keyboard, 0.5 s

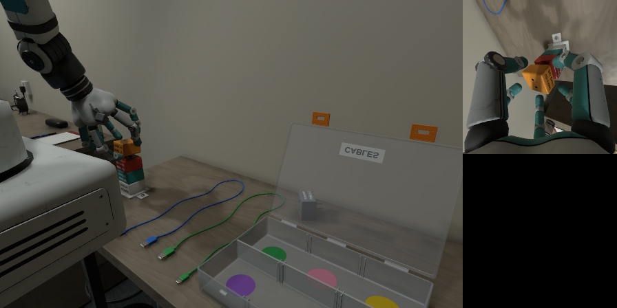R -277 218 699, 32 87 37, -90 15 41, 73, tips 0 -45 146, 44 -14 146, 26 36 146, -27 36 146, -42 -14 146. Base. Camera 1120, -1 35 94, 100 4 0

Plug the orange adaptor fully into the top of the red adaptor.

> d3 r6 w3 k13 e1 j12 z2 thumb 0 -1 1
